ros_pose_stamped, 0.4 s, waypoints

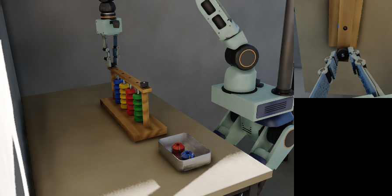R 503 -289 208, 0 -1 -100, 95 32 0, 28. Base. Camera 892 929 484, -39 -86 -34, -90 43 -5
pose: {position: {x: 0.5034, y: -0.2889, z: 0.2081}, orientation: {x: 0.581, y: 0.814, z: -0.002, w: 0.002}}
gripper: {position: 0.0282}
base: {forward: 0.0000, left: 0.0000, turn_left: 0.000}

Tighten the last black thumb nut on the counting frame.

pose: {position: {x: 0.5044, y: -0.2894, z: 0.2090}, orientation: {x: 0.876, y: 0.483, z: -0.002, w: 0.006}}
gripper: {position: 0.0203}
